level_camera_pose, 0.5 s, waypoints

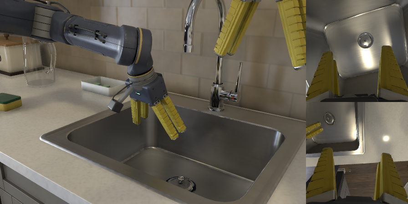R 179 97 490, 0 100 0, 68 0 -74, 110. L 17 323 725, 26 94 23, 69 -1 -72, 110. Camera 497, 0 33 95, 100 0 0
R545524373500600500568500426110 L504581431526594523569499428110

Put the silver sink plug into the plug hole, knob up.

L499573432525594523569500428110
